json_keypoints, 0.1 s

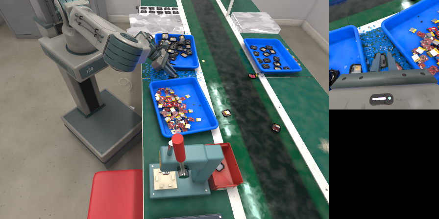R 402 257 36, 67 32 -67, 43 -90 -1, 16. Camera 823 -370 696, -36 50 -79, 76 65 6
{"arm": {"points": [321.6, 218.4, 116.6, 394.2, 273.1, 36.1, 409.6, 240.4, 35.9]}}

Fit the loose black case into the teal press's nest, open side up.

{"arm": {"points": [322.8, 215.6, 103.1, 395.1, 270.4, 22.5, 410.5, 237.8, 22.2]}}
